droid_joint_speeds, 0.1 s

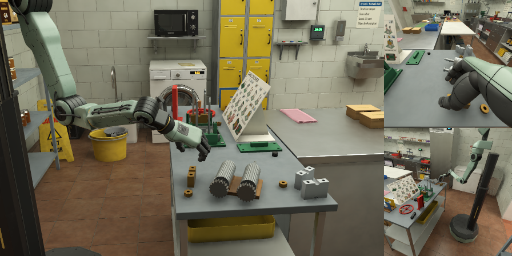R joints 34 13 91 37 -76 -5, 626 -159 963, 14 53 -84, 96 -29 -3, 52, tips 19 21 149, 27 91 150, 5 92 150, -16 93 146. Torso joints 773. Base. Camera 517 -1319 1460, 9 94 -33, 100 -9 0

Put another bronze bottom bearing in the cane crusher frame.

[0.30, 0.23, -0.59, 0.35, -0.01, -0.74, 0.55, 0.000, 0.000, 0.000, 0.000, 0.000, 0.000, 0.000, 0.000, 0.000, 0.000, 0.000, 0.000, 0.000, 0.000, 0.000, 0.00]
